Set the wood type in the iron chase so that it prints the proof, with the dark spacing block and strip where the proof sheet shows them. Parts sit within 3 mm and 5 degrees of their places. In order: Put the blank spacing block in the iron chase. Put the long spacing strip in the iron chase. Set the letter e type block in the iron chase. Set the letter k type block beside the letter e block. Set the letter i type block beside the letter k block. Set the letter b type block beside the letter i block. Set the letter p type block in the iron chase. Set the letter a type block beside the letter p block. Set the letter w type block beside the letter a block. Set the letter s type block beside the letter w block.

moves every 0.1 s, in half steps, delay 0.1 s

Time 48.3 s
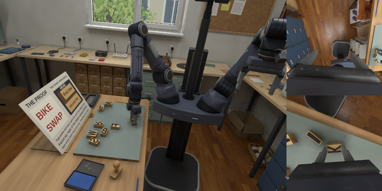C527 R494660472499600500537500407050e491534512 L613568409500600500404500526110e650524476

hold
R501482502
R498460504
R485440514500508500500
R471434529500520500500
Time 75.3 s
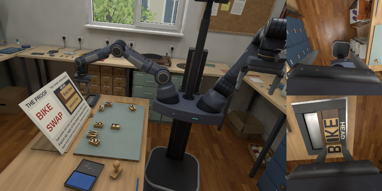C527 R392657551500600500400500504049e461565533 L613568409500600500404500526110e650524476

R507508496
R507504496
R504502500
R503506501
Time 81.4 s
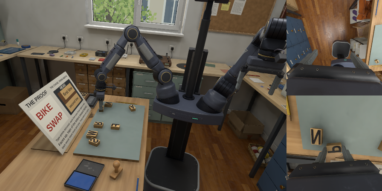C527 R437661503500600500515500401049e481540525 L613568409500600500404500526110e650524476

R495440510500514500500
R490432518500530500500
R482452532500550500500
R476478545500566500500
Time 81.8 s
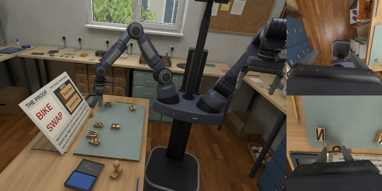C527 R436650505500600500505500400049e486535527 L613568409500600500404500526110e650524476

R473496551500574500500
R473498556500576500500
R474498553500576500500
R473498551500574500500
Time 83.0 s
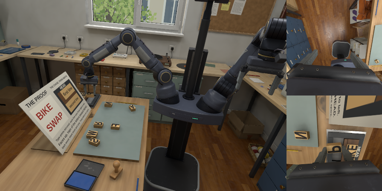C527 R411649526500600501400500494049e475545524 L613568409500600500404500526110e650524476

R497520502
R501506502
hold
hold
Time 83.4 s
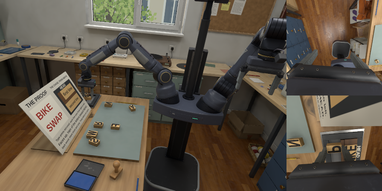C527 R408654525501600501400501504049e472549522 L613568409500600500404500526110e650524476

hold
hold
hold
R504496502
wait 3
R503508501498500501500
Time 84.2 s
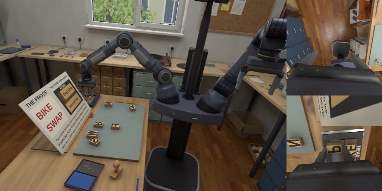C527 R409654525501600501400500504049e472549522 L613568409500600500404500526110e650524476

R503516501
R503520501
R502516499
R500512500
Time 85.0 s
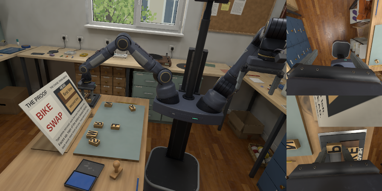C527 R408659525500600500400500504049e470552522 L613568409500600500404500526110e650524476

R503508501
R502508499
R503508498
R502506499
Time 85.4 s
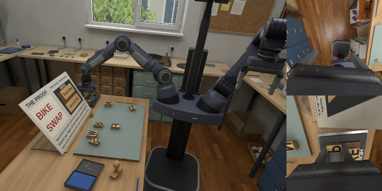C527 R408661525500600500400500504049e469553522 L613568409500600500404500526110e650524476

R502504499
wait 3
R504496502500500500505
hold
R501498502
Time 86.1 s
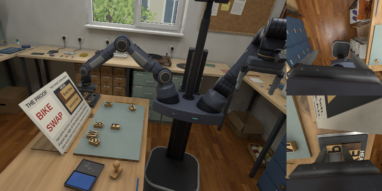C527 R408662524500600500400500504049e468554522 L613568409500600500404500526110e650524476

hold
hold
hold
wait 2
R503480501
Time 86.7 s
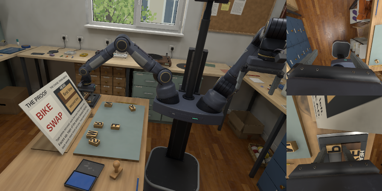C527 R408662524500600500400500504054e468554522 L613568409500600500404500526110e650524476

R507460503500498500500e519476496
R525442506501486502500
R547438509500470500510
R577458515500448500500
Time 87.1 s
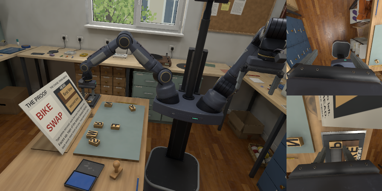C527 R411654525500600501400500497054e472549522 L613568409500600500404500526110e650524476

R598484516500432500500
R609496511500424500500
R609498502499424498500
R610498492499422498500
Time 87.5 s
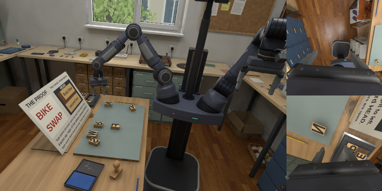C527 R430650527499600500413499450064e484537528 L613568409500600500404500526110e650524476

R607498484500424500500
R604498479500424500500
R606498474499424498500
R606498471499422498500
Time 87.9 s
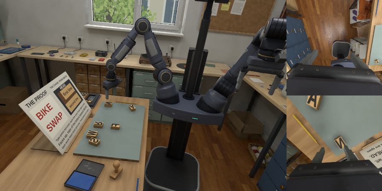C527 R452650523499600500452499412064e496529532 L613568409500600500404500526110e650524476

R606500471500422500500
R603500473500426500500
R602500476502426499500
R597502479501430497500
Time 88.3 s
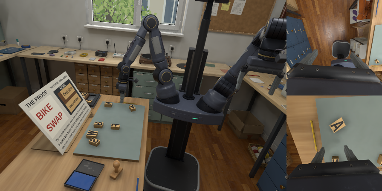C527 R474650516499600500507500400064e507524536 L613568409500600500404500526110e650524476

R583506483499440498500
R558518488499458498500
R531526493500478500500
R512520497
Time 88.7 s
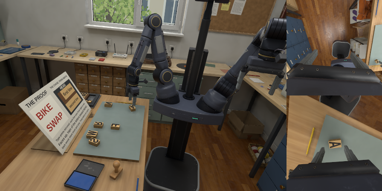C527 R489653513500600500544500410064e511523538 L613568409500600500404500526110e650524476

hold
hold
hold
hold
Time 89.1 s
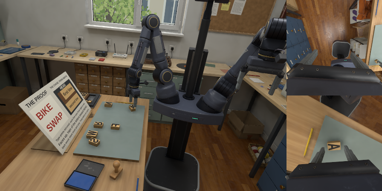C527 R490654512500600500545500411064e508524536 L613568409500600500404500526110e650524476

hold
R499500503
hold
R499500503
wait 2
R501500502
R501506502
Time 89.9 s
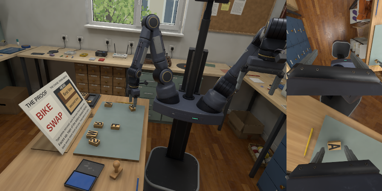C527 R489655513500600500545500411064e508524536 L613568409500600500404500526110e650524476

R498516501498498501500
R498524501
R500524500
R501518502
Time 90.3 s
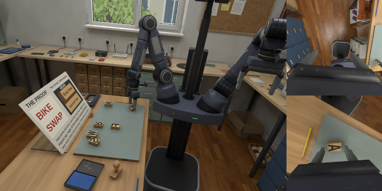C527 R489658512500600500546500411064e504525534 L613568409500600500404500526110e650524476

R501510502
hold
R501500502
hold
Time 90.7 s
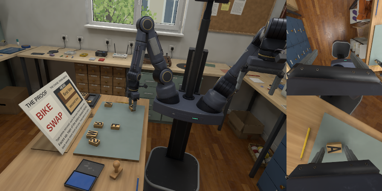C527 R489661512500600500546500411064e500527532 L613568409500600500404500526110e650524476

R501500502500500500482
hold
R501498502
hold
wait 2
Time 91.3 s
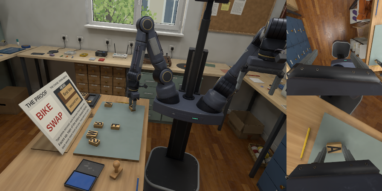C527 R489661512500600500546500411053e500527532 L613568409500600500404500526110e650524476

hold
hold
R501480502
R498460504500502500500
R483440506500514500500
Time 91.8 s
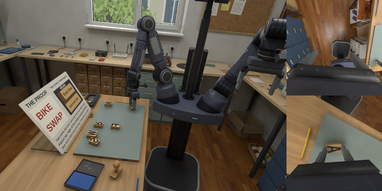C527 R489658512500600500546500411049e502526533 L613568408500600500404500526110e650524476

R462434511499530498500
R433454517499550498500
R408482522500566500500
R394498526500578500500
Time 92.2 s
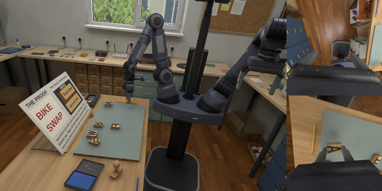C527 R479647515500600499520499402049e514522539 L613568409500600500404500526110e650524476

R393500527500580500500
R397500527501576502500
R395498528501578502500
R395498528501578502500
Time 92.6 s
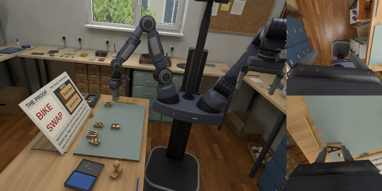C527 R457648520500600500465500406049e503525534 L613568409500600500404500526110e650524476

R395498528501578502500
R397500527500576500500
R395500528500578500500
R395498528501578502500
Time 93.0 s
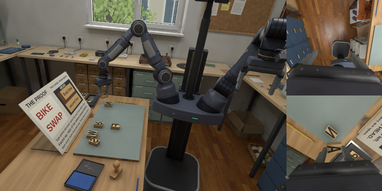C527 R434648526500600500420500441049e491532530 L613568409500600500404500526110e650524476

R399498526501576502500
R405504524501572502500
R421514520499560503500
R448526515499540503500
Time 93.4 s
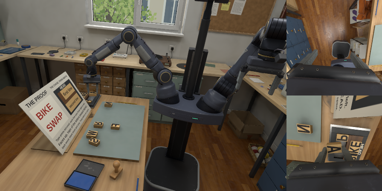C527 R414649531500600500401500490049e478542526 L613568409500600500404500526110e650524476

R477532509500520500500
R495522503
hold
R503498501499500503500
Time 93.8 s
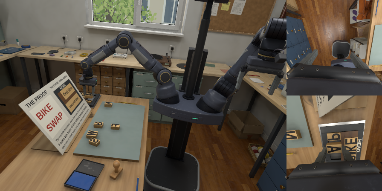C527 R409654533501600500400501504049e472549525 L613568409500600500404500526110e650524476

hold
hold
hold
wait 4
R504506502
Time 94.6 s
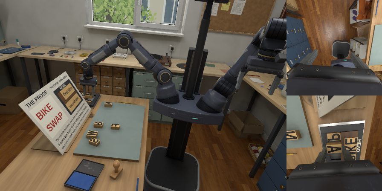C527 R409654533499600500400499504049e472549525 L613568409500600500404500526110e650524476

R505514501
R503518501
R501516502500500500500
R500512500
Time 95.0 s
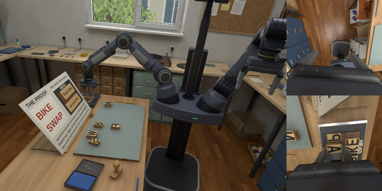C527 R409657533500600500400500504049e471550525 L613568409500600500404500526110e650524476

R498506497
R496504498
R499502498
R503506501
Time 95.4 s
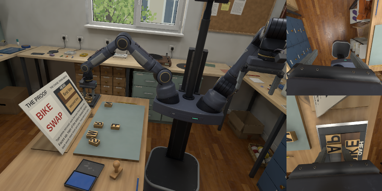C527 R408659532500600500400500504049e470552525 L613568409500600500404500526110e650524476

R503508501
R503510501
R501508502
R501506502
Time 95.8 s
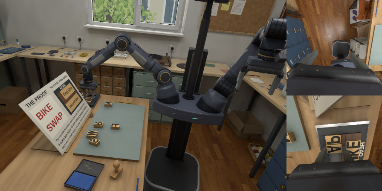C527 R408661532500600500400500504049e469553525 L613568409500600500404500526110e650524476

R503504501
R503500501
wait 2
R503498501500500500510
R503498501500500500505
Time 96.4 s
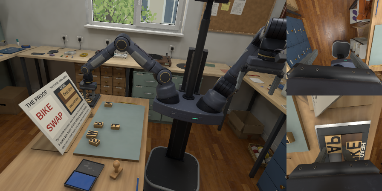C527 R408662532500600500400500504049e468553525 L613568409500600500404500526110e650524476

hold
hold
hold
hold
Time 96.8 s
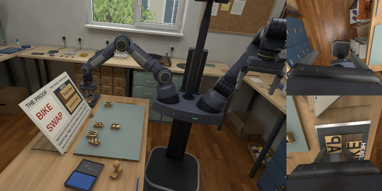C527 R408662532500600500400500504054e468553525 L613568409500600500404500526110e650524476

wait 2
R501480502
R504462500
R520442490
R539438476500500500510
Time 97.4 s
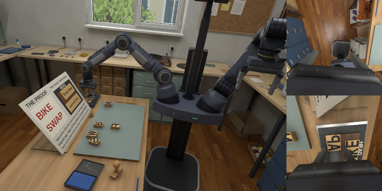C527 R408657532500600500400500504054e470551525 L613568409500600500404500526110e650524476

R561454458
R580482443
R584498433
R577498426
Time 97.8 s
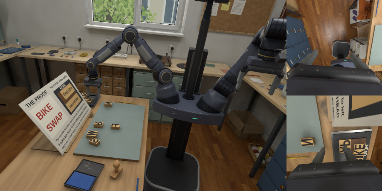C527 R422650522499600500400499504064e480541523 L613568409500600500404500526110e650524476

R566498416499502498500
R557498408
R542498400
R532498399
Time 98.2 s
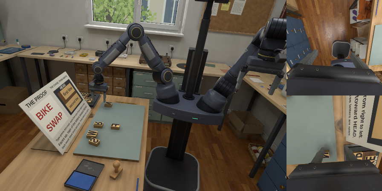C527 R433650506500600500400500505064e486536519 L613568409500600500404500526110e650524476

R522498393500500500500
R515498393500502500500
R508500393
R504500395
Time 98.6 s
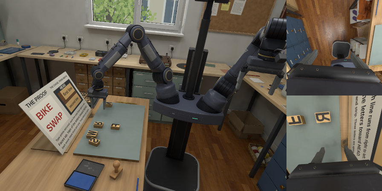C527 R438650481500600501400500506064e487537511 L613568409500600500404500526110e650524476

R505498392
R506498394
R508498393500502500500
R512498395
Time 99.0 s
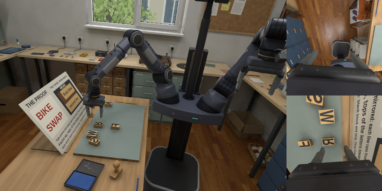C527 R438650458500600501400500506064e486542499 L613568409500600500404500526110e650524476

R515502400
R515508409498500501500
R511518437
R508524467
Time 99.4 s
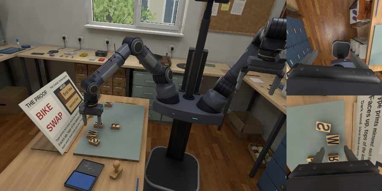C527 R440652438500600501400500507064e486550487 L613568409500600500404500526110e650524476

R504518491
hold
hold
hold
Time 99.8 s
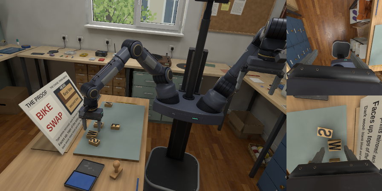C527 R441655435500600501400500507064e486553484 L613568409500600500404500526110e650524476

R498510501
R498520501500502500500
R498524501
R501520502
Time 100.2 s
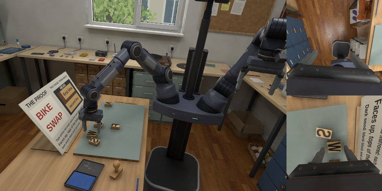C527 R441658435500600501400500507064e485554483 L613568409500600500404500526110e650524476

R501514502
hold
R501500502
R501500502498500501482
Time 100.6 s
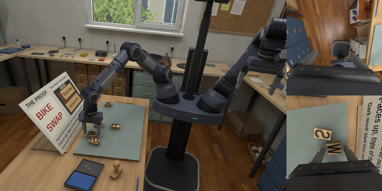C527 R440660435500600500400500508064e484556482 L613568409500600500404500526110e650524476

hold
hold
hold
hold
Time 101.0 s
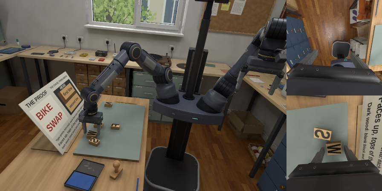C527 R440661435500600500400500508061e484556482 L613568409500600500404500526110e650524476

hold
hold
hold
R503478501
R501458506
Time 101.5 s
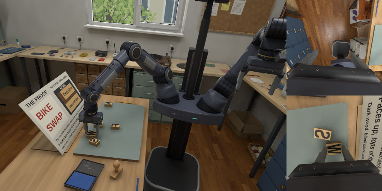C527 R440660435500600500400500508049e484556482 L613568409500600500404500526110e650524476

R498436524
R494432548
R489452579
R486482602502498499500
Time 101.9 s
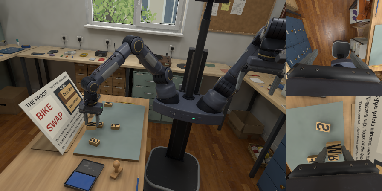C527 R439648442500600499400500507049e486549488 L613568409500600500404500526110e650524476

R486496616
R488498619
R492498619
R495498615
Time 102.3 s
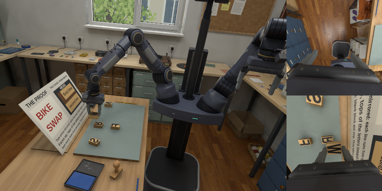C527 R437647465500600500400500506049e486541501 L613568409500600500404500526110e650524476

R494498618500498500500
R491498617
R488498617
R486498613
